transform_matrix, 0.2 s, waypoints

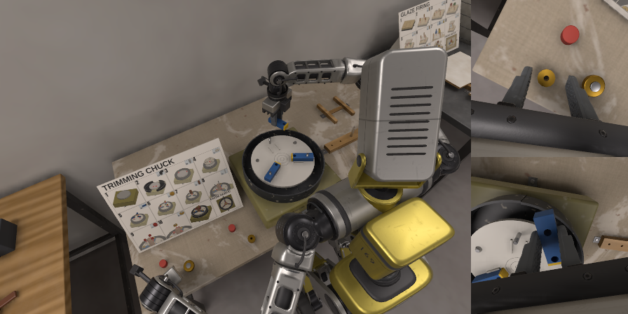R 461 36 208, 1 0 -100, 39 -92 1, 23. L 157 622 47, 36 12 -93, 31 -95 0, 48. Base. Camera -108 386 895, 57 -16 -80, -42 -90 -12
right matrix: 0.921 0.389 0.005 0.461 0.389 -0.921 -0.004 0.036 0.003 0.006 -1.000 0.208; gripper: 0.023
left matrix: 0.880 0.313 0.356 0.157 0.289 -0.950 0.119 0.622 0.376 -0.002 -0.927 0.047; gripper: 0.048
base: 0.000 0.000 0.000

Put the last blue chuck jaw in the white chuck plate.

right matrix: 0.992 0.128 0.004 0.429 0.128 -0.992 -0.005 0.071 0.003 0.006 -1.000 0.228; gripper: 0.013
